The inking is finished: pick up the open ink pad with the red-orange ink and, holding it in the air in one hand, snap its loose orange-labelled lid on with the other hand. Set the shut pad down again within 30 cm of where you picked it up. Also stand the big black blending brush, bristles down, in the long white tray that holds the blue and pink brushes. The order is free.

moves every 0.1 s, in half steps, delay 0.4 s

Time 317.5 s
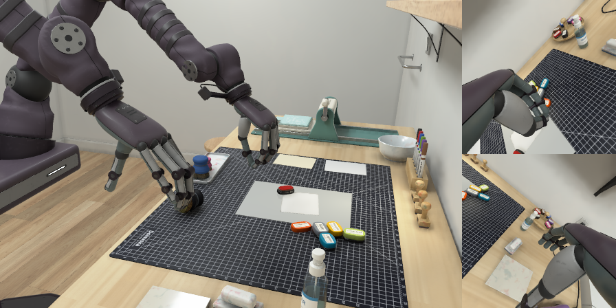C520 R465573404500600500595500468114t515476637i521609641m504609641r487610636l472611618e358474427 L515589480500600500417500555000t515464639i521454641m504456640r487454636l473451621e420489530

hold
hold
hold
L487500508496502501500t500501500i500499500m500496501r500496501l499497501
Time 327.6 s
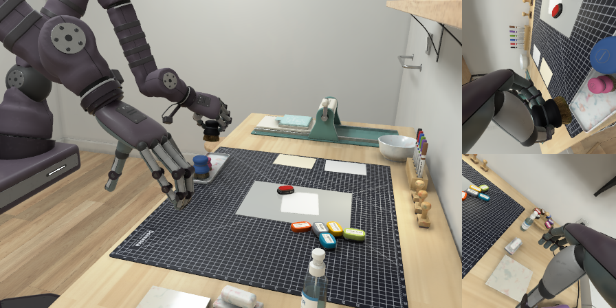C520 R465572405500600500595500468114t515476637i521609641m504609641r487610636l472611618e358474427 L489599580517566573403498525038t516487640i521434641m504434641r488440636l473437620e404481565

hold
hold
hold
Lt500486498i500509497
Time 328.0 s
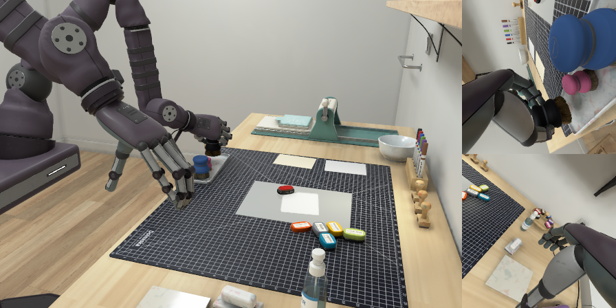C520 R465573405500600500595500468114t515476637i521609641m504609641r487610636l472611618e358474427 L489612582518556581402500522038t516487640i521434641m504434641r488440636l473437620e422491558

L500504500
L500514500
L500524500
L500528502
L498524502t500493499i499504499m500503499
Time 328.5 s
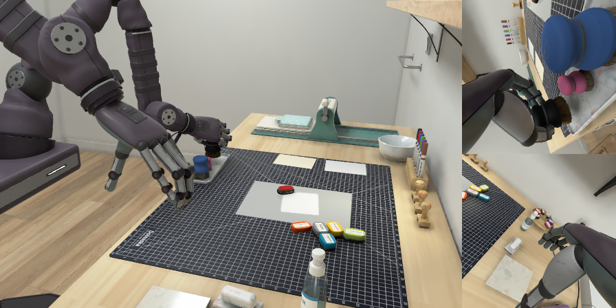C520 R465573405500600500595500468114t515476637i521609641m504609641r487610636l472611618e358474427 L489612582519555581402501522038t516487640i521434641m504434641r488440636l473437620e424493557

L498514500t501500500i500500501m500501500
Lt500502500i500498500m500498500r500498500l500498500
Lt500504500i500496500m500495500r500495500l500495500
L498500500t500509500i500488499m500489500r500485500l500488501
